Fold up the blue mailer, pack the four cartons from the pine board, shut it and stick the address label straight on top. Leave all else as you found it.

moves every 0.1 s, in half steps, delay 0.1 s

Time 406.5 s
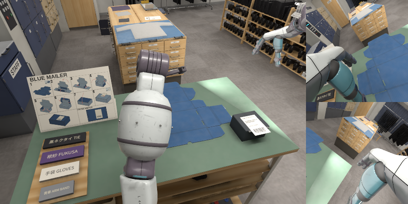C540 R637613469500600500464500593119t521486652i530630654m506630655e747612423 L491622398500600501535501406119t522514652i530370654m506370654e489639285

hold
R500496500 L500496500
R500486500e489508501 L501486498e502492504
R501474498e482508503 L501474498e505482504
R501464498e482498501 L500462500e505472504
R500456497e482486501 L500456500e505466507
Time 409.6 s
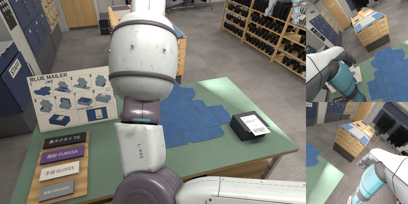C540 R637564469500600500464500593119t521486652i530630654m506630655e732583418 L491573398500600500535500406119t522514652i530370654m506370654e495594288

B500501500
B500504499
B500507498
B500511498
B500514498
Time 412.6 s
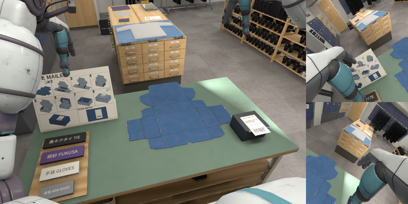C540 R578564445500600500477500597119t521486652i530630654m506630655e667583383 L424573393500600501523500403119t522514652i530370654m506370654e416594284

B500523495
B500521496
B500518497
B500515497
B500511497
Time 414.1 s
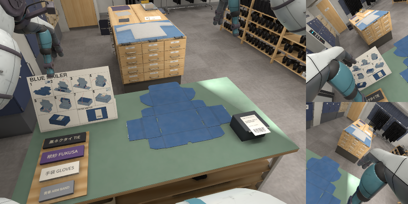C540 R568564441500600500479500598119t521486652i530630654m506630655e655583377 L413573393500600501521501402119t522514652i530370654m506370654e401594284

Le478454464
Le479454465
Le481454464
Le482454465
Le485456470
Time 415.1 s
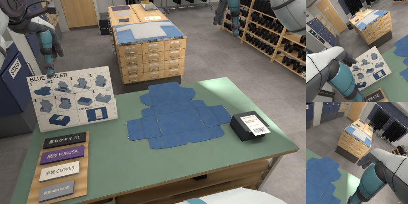C540 R568564441500600500479500598119t521486652i530630654m506630655e655583377 L414573393500600500521500402119t522514652i530370654m506370654e394572270

Le495466483
Le495464481
L498500499e497468485
Le497472482
Le499470486
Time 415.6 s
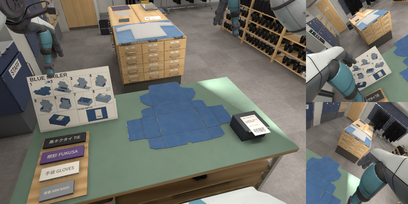C540 R568564441500600500479500598119t521486652i530630654m506630655e654583377 L413572393500600500521500402119t522514652i530370654m506370654e392563265

Le499474486
Le499474486
Le499474486
Le501474493
Le500472490
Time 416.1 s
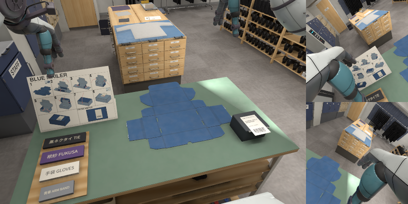C540 R568564441500600500479500598119t521486652i530630654m506630655e654583378 L413573393500600500521500402119t522514652i530370654m506370654e392556262

Le500472490
Le500474490
Re503496500 Le502474491
Le503474490
Le503476493
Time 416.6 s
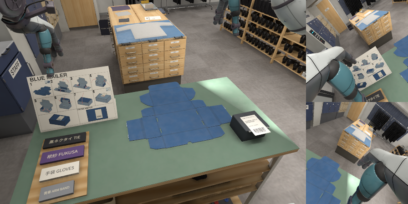C540 R568564441500600500479500598119t521486652i530630654m506630655e655582377 L413573393500600500521500402119t522514652i530370654m506370654e392549259

Le503472490
Le503474493
L500496500e503474490
Le502484494
hold
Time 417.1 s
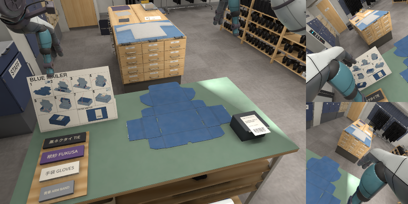C540 R568564441500600500479500598119t521486652i530630654m506630655e655582377 L413572393500600500521500402119t522514652i530370654m506370654e393542257

hold
hold
hold
Li498500500m500515500
Li495500500m500547489
Li493500499m502568461
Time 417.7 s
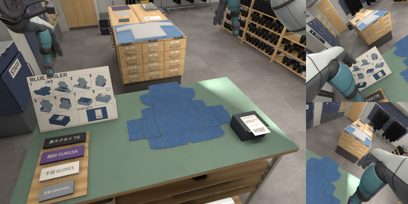C540 R568564441500600500479500598119t521486652i530630654m506630655e655582377 L413572393500600501521500402119t522514652i530370654m506373655e393541257

Li494500499m503557442
Lm503528452
hold
Lm500501493
hold
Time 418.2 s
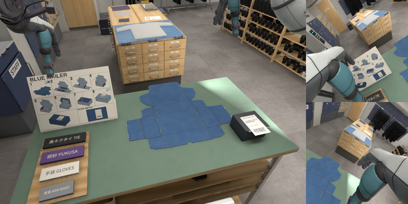C540 R568564441500600500479500598119t521486652i530630654m506630655e655582377 L413572393500600501521501402086t522514652i522371653m508445595e393541257

hold
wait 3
Re511488499
Re528466494
Re542446490
Re543442488
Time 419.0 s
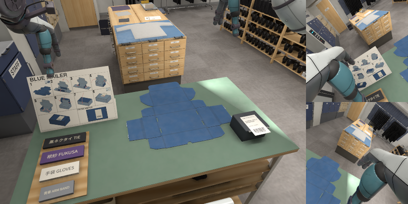C540 R568564442500600500479500598119t521486652i530630654m506630655e658579377 L413573393500600500521500402086t522514652i522371653m508446593e393541257

Re538446487
Re537444486
Re537442483
Re531444484
Re529442483
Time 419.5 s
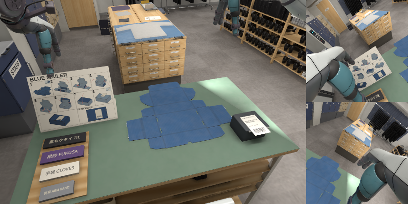C540 R568564441501600500479500598119t521486652i530630654m506630655e667564374 L413573393500600500521500402086t522514652i522371653m508446593e393541257

Re523444485
Re521444484
Re519444482
Re518444481
Re516442480
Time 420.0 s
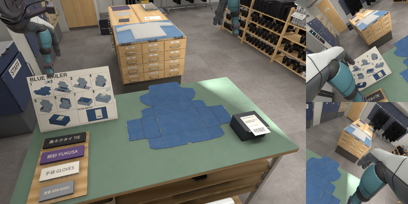C540 R568564441501600500479500598119t521486652i530630654m506630655e673548369 L413572393500600500521500402086t522514652i522371653m508446593e393541257

Re511450483
hold
hold
hold
hold
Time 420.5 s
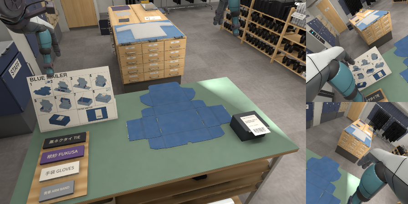C540 R568564441500600500479500598119t521486652i530630654m506630655e675539366 L413572393500600501521500402086t522514652i522371653m508446593e393541257

hold
hold
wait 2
Ri498500500m500490500
Ri496500500m500463493
Ri493500499m501435468
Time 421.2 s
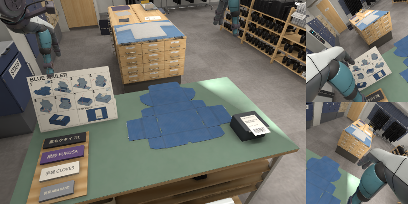C540 R568564442500600500479500598119t521486652i529630654m506624654e675539366 L413572393500600500521500402086t522514652i522371653m508446593e393541257

Ri494500499m502439450
Rm504464448
Rm502488469
hold
Rm500499496
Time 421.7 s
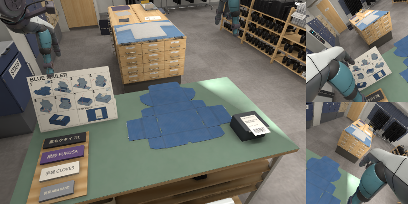C540 R568564441500600500479500598085t521486652i522629653m509555595e675539366 L413572393500600500521500402086t522514652i522371653m508446593e393541257

hold
Rm500500499
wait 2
R498504499500498500500i499498501 L505504504500502500500i500503501
R491528495500486500500t500504501i499489502 L528520520502512501500t500496501i500511502
R481554492500474500500t500507501i500488502e511526499 L554540538503522500500t500493501i500514502
R478570492500468500500t500510501i500492501e510532500 L568552550503528500500t500490501i500514501
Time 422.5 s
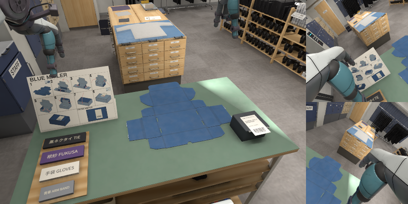C540 R567568440500600500472500596080t522488652i521622654m509554593e676540366 L417575395500600501515501401080t522512652i522378654m508446593e393541258

R478568492499468502500t500510501i500495500e511532499 L571552552503530500500t500490500i500511500
R478572490499468502500t500505500i500495500 L571552549503530500500t500490500i500511500
R476568488500468503500t500505500i500496500 L569550548506530499500t500490500i500511495
R476568488502466501500t500504500 L569552545506530499500t500489500i501511489e511504547
R476568488500466500500i500497500 L569552545504530498500t500490499i502510484e513506551
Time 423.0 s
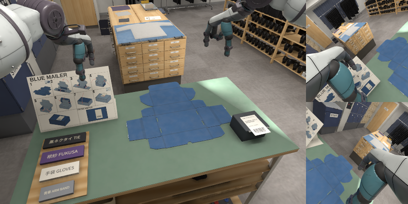C540 R560586438500600500445500584063t522500653i522613655m509554593e678550367 L436589409500600504488504401054t522496653i522398652m508446593e396542271

R478568490499468502500t500509501i501490501m500500497 L569552548504530498500t500489493i502509486e515510558
R478570492499468502500t500501500i500499500m500501500 L569554548503528500500t502488485i501503492e516510559
R478568492500468503500i500503500m500500501e497522503 L568552547503528500500t502489482i501503497e521514560
R478572492499468502500e492534507 L567554544504530498500t501496490e521520560
R479566494499468502500 L564558542504530498500t500497493
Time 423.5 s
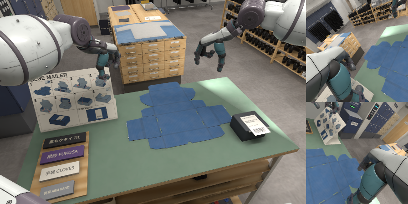C540 R554604436500600500423500564059t522504654i522611655m509554593e677558368 L454602421501600506462506408030t524477637i525409636m508446593e400544287

R478570492499466502500 L560564541504530498500t500499499i500501499
R478568495502466501500 L555568540506528499500t500494498i500505498m500500497
R481570495500468500500 L551570536504528501500t500499499i500500499m500500499
R481570495500468500500e480536509 L547576531503530500500t500499500i500501500e525546551
R481570495499468502500e477534510 L541580528504530498500t500501500i499497501m500500501e527550550
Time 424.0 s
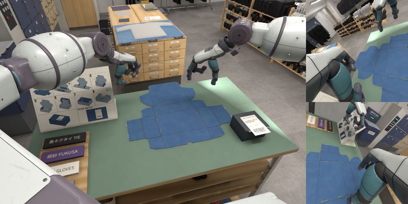C540 R549622434500600500407500537060t522503653i522613655m509554593e673570370 L469619431503600508439508421025t524474633i525412634m509446592e407553303

R481572498499468502500 L535582526504528498500m500500501
R481570498500468500500 L531586522503528500500i500499500
R481570498500468500500 L526590519503530500500
R481570498500468500500 L521590515504530498500e529566534
R483572499500468500500 L516592513504528498500
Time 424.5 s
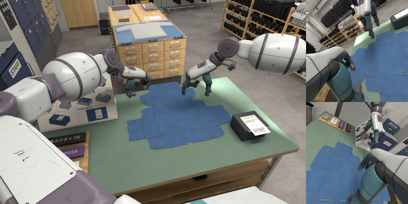C540 R544641433500600500400500508060t522503653i522613655m509554593e666580373 L478642437506599509420511441026t524474634i525410635m508446593e414569315

R483570499500468500500e458538510 L510592510504528501500
R484572500500468500500e456538510 L506594505504530501500
R484566500500470500500e456536510 L503586505503528500500
R490542500500480500500 L500556503502516501500
L502520501502506501500
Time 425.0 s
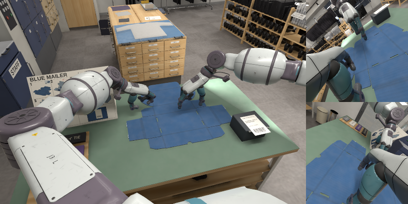C540 R540659433500600500402500480060t522503653i522613655m509554593e655591375 L480666440509599510408513463026t524474634i525410635m508446593e423586322

hold
hold
hold
hold
R499502504 L499502504
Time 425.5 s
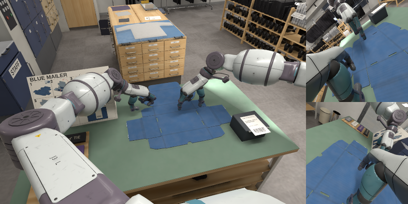C540 R540659433500600500402500479060t522503653i522613655m509554593e653592376 L480666439509599511407512464026t524474634i525410635m508446593e424588323

R500502503
hold
hold
hold
hold
R500524500 L500538500
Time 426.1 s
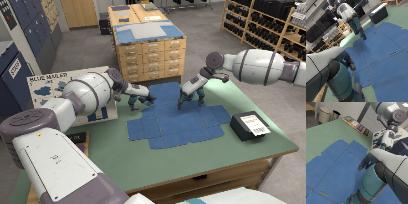C540 R540660433500600500402500479060t522503653i522613655m509554593e653592376 L480666440509599511407512464026t524474634i525410635m508446593e424588323

R498548499 L503570500e518534507
R498564496 L504568498
R497554500 L500534503
R500544497 L500518500
R500534497e494512498 L503516497
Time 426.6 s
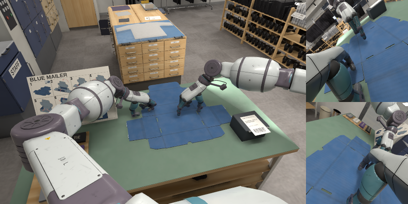C540 R539671433500600500402500479060t522503653i522613655m509554593e651598375 L480677440509599511407512464026t524474634i525410635m508446593e427594324

R500528500 L501510498
R500532500 Lt501500500
R500536500
Rt500501500i500502499
Lt502501500
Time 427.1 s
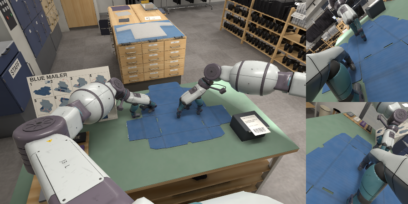C540 R539674433499600500402499479061t521501653i522611655m509554593e650600374 L481679439508599511407512464026t523473633i525410635m508446593e428595325

Rt500502500
Ri499503500 L501506508t503501501
R504534501t500503500i499504500 L503504518
Rt500503501 L509504528
Rt501503501i500504501 L513504526t501501501
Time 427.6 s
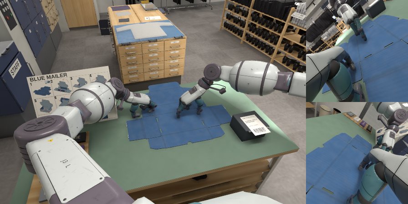C540 R539674433499600501402499479061t521501653i521612654m509554593e650600374 L481679440508599511407512464026t525474633i525410635m508446593e429595325

Rt501503501 L513504519t500500501
L513504513t499500501
L514506511
Rt500505501i500501500m500500499 Lt498499500
Rt501510500i501494500m500500497 L511508509t498498499
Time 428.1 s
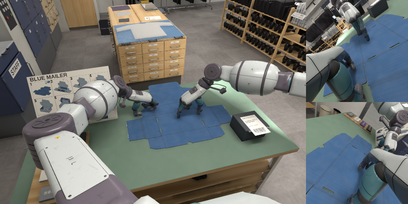C540 R539674433499600501402499479060t521502653i521612655m509554593e651600374 L483678443508599511407512464028t526476634i525410635m508446593e432596328

Rt501517500i501487500m500499496 Lt497497499
Rt501522500i502483500m500500496
Rt501517501i502487501m500500496 Lt497495498
Rt500510501i501492501m500500496 L507502508
Rt501505500i501496500m500500496 L503496505t498495498
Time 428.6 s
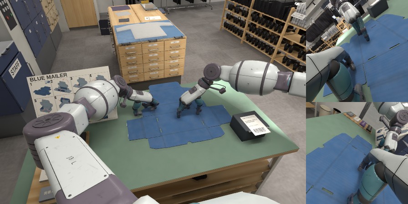C540 R539674433499600501402500479055t521506653i521609655m509554588e650599375 L484678443508599511407511464029t525477634i525410635m508446593e432596328

Rt500503500i500498500m500500496 L505490507t498495498e496488502
Rt500501500i501500500m500500496 L505486507t499495498
Rt500500501i501500500m500501499 L508482509t499495498
Rt500499500i501501500m500500502 L509480508t500495498
Ri501502500m500500504 L514476509t500495498
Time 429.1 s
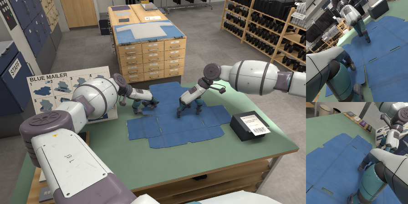C540 R539674433500600501402500479055t521506653i521609655m509554582e650599375 L484675443508599511407512464027t523475634i525410635m508446593e431593328

Rt500498500m500500504 L518476509
Rm500500504 L522476510t501496498
Rm500500503 L524480512
Ri501503500m500500503 L525484510
L528486510t500497500e504484511
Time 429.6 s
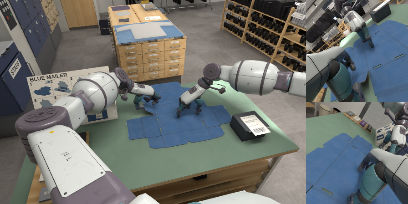C540 R539674433500600501402500479055t521506653i521609655m509554588e650599375 L487668444508599511407512464025t524473632i525410635m508446593e430590328

Rm500500502 L530490511t500498501
L530496511500500497500
Rt500497500 L527514514503500487500t500500502
L524528515508500478500
R503536500 L521532512510498472500t499502503
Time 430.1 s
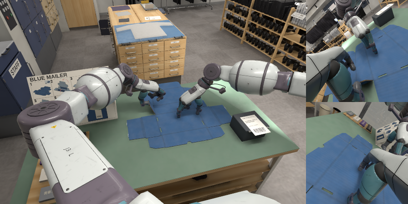C540 R539674433500600501402500479055t521507654i521610654m509554591e650599375 L494663446512599512408515465023t525471630i525410635m508446593e432588330

L522528510512500469500t498504506
Rm500500501 L522526510512500466500t498507507
L520522511512500466500t498509506e511566480
L521500512514502467500t499504502
Ri500503500 L525498507511504470500
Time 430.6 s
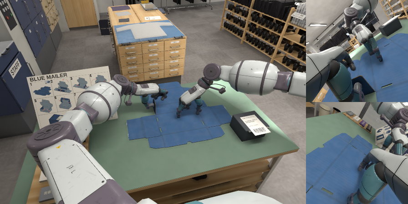C540 R539674433500600501402500479055t522506654i521610654m508554591e650599375 L500665448537591521415542467026t524474635i525410635m508446593e433604326

L529510505509506473500e537568496
L528514510507506475500t500500499e545570498
L527524509504504480500t501499499e547560502
L524524509503504487500t501499498e542538508
L522526508501504493500t501499499e533520514
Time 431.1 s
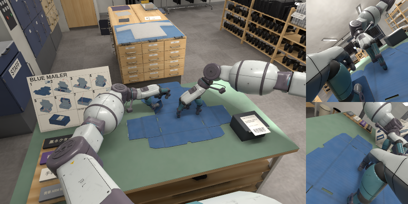C540 R539674433500600501402500479055t522506654i521609654m508554592e650599375 L507665449557578525426562475028t523476635i525410635m508446593e442619325

L518526507498504499500t501499499e523510513
L513522506t501499499
L508516506
L506516505
L505516504t500499500
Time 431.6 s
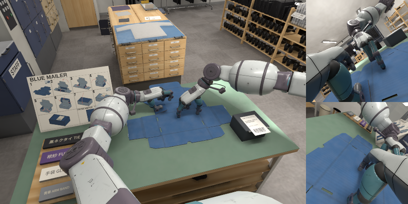C540 R539674433500600501402500479056t522506654i521609654m508554592e650599375 L511669449559577524427564477027t524475633i525410635m508446593e447621327

hold
hold
L503512505
hold
hold
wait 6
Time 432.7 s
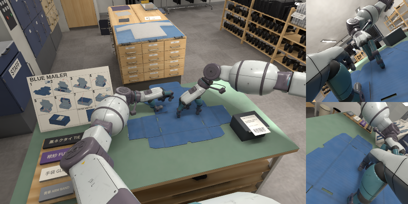C540 R539674433500600501402500479056t521506654i521609654m508554592e650599375 L511670449558578524426563476026t524474633i525410635m508446593e447621327

L493502502t500504503i499496502
L484494500t499509510i498493508
L478486498499502502500t497515516i497490513
R507534501t500504500i501498501 L480484496497502507500t497515516i498490516
R520520504499500502500t500514500i501489501m500500498 L481482498493502515500t498510511i499495510
R534504509497500503500t501524499i502478500m500500496 L483486496491504521500t497509505i500493506
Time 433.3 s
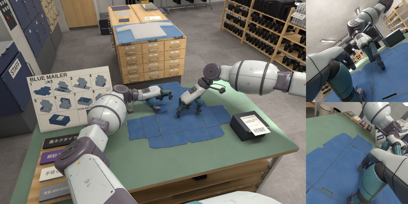C540 R539674433500600501402500479055t522507654i521610655m508554592e650599375 L508666448557579523424561477045t521487649i522398649m508446593e444619326

R541490516499500504500t502530497i503469498 L485484493491504524500t501509502i500490502
R542478518498500506500t502526495i503473495m500500496 L489486486493504525500t503511500i500487501e470450502
R539470521t501516494i502485496m500500496 L495486478493504525500t503508499i500491500e472450500
R538472526499500504500t501506496i501494498m500500496 L497490472491504524500t500504499e474454500
R537482530499500504500t498473500i497524497m500500507 L502498468490504522500
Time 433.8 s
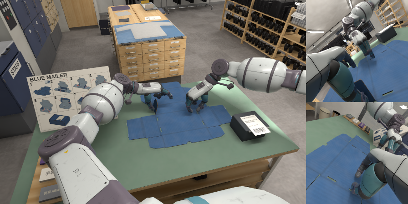C540 R548669437497600499402497479004t523541649i525576651m509554586e657598373 L504663445539591515413542475067t523501654i521383655m508446593e436608327

R537490537499500504500t499475496i498522492e504492501 L505504471491504524500
R534494540499500504500t500484488i499514487 L513508472491506524500
R533498542t502500485i502498487 L517512473491506524500
R530506542497500503500i501498492 L520516478491504524500
R522508536t501505495i500500501 L521516486492502519500
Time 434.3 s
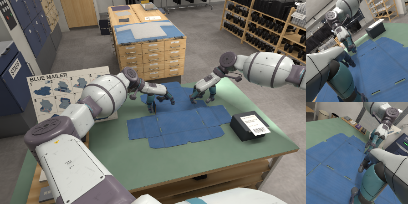C540 R558665447493600499402493479031t523523638i524593638m509554593e658597373 L505664437519598507405520477068t522502653i521382655m508446593e432598327

R513508519t500510497i500496502m500500498 L511510496497502510500
Rt500501500i501498499m500500501
Rt500502499i501495495m500500499 L498502499
R498498499500500500500t501506498i502491494m500500496 L498500499
R503500503t500498501i500502500m500500501 L503502497499500502500
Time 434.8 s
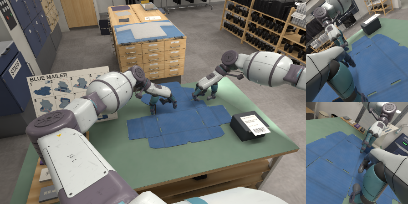C540 R561666451492600498403491479023t524528633i525589635m509554593e655598373 L507666435510599504403511477068t522502653i521382655m508446593e433595329

R506504505m500500502 L508504496497500503500
R510516513500500503500i499506502 L517512495497502510500
R515528523 L524520496493502518500
R517540524499500504500t500499500 L527524499495502516500
R512548517 L524526502
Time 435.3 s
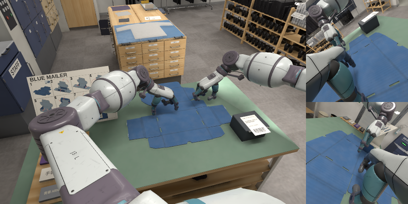C540 R563669454490599498403490479025t524527634i525590635m509554593e653599373 L510667434504600501403504478068t522502653i521382655m508446593e435594332

R505544507500500503500 L513526500
R497530500 L500524497
R497518500 L491524495
R498518499 L491524495
R501514498 L491526495e500506497
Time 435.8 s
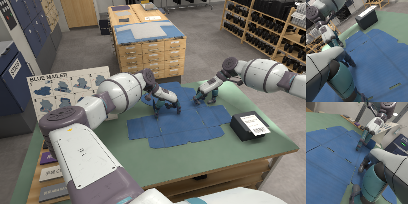C540 R564678456488599498403487479025t524526634i525590635m509554593e649605373 L512674433500600500402500478068t522502653i521382655m508446593e438596334

L490534497
L488538496
R497506503498500499500t500499500
hold
L491538498t501502500i501503501
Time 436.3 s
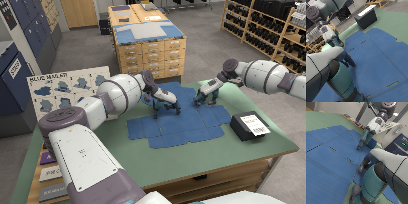C540 R564679455488599498403488479025t524527633i525590635m509554593e649605373 L512674433500600501402500478068t521501653i521380654m508446593e438596333

Lt501503500i501504501
R491504514
R481504523 Li501505501
R477504522 Lt501504500
R480504512e485494509 Li501505501
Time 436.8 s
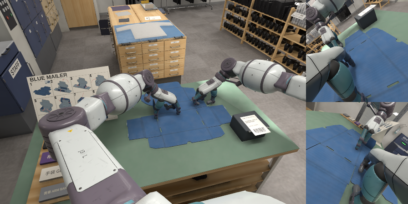C540 R562679458488599497403488479026t525526633i525590635m509554593e645605374 L512674433500600501402500478068t521501653i521380654m508446593e438596333

R481504505e493494505 Lt501504500
R480504502t499500500 Li501506502
R482504503t499501500 Lt501504499
Li502505501
R485506503t499503499 Lt501500500i501503501
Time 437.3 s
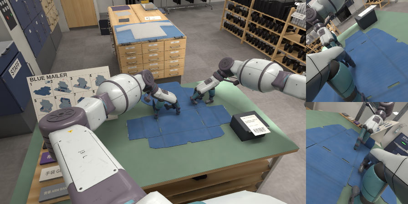C540 R560678458489599498403488479029t525523634i525590635m509554593e643604375 L512674433501600501402501478068t521503653i521382655m508446593e438596333

R487506503t499504498 Lt500492501i501508501m500500497
Lt500486501i501513501m500501496
Rt499505498 Lt500487501i501512501
R489502504t499505498 Lt500489501i501511501m500500496
R489496504t499506498 Lt500491501i501509501m500500496
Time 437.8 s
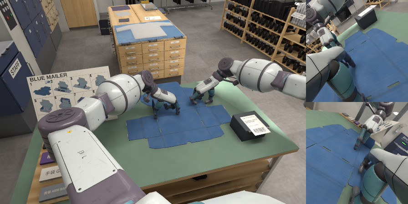C540 R559678458489599498403488479028t524524634i525590635m509554593e643604375 L511674433501600501402501478068t521502653i520382655m509447589e438596333

R489490504t499506497 Lt500493501i501506501m500500496
R490486502 Lt500495501i501505501m500500496
R489484501t499507497 Lt500496501i501504501m500499497
R486482501 Lt500497501i501503501m500499500
R482480501 Li501502501m500500502
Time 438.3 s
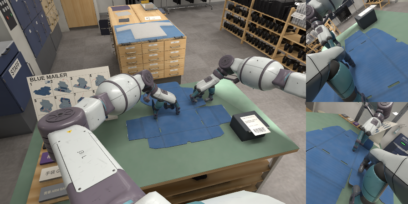C540 R559674458488599498403488479026t524525633i525590635m509554593e644603375 L511674433500600501402501478069t522502653i520382654m509446583e438596333

R479478501 Lt500498500m500500504
R474476500 Lt500496500i501504500
R472478500 Lt500492501i502508501m500499500
R470482499 Lm500500496
R470486499e493488505 Lt500494501i501506501
